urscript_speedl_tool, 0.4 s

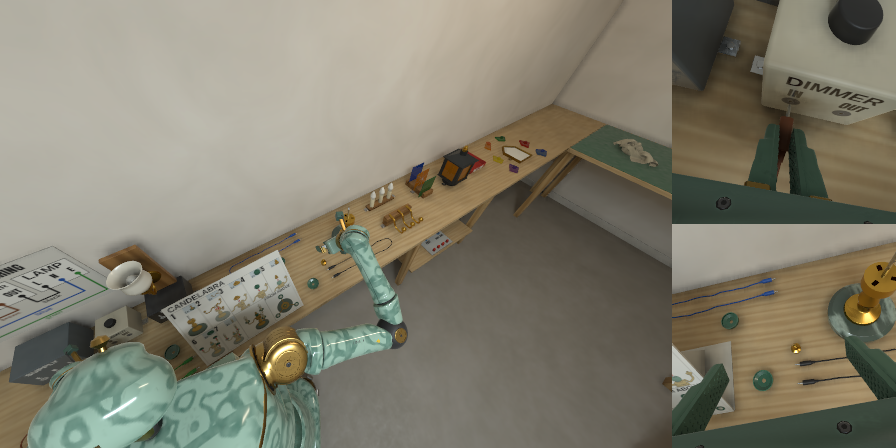R -21 742 510, -36 77 52, 82 1 57, 110. L -853 1000 180, -31 81 50, 83 -2 55, 11. Base. Camera 1048, 0 78 62, 100 1 0

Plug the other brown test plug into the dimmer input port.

speedl(in_tool([0.000, 0.000, 0.000, 0.00, 0.00, 0.00]), a=5) # right
rq_move(0) # right
speedl(in_tool([0.017, -0.001, 0.013, 0.00, 0.02, 0.00]), a=5) # left
rq_move(254) # left
set_base([0.000, 0.000, 0.000])
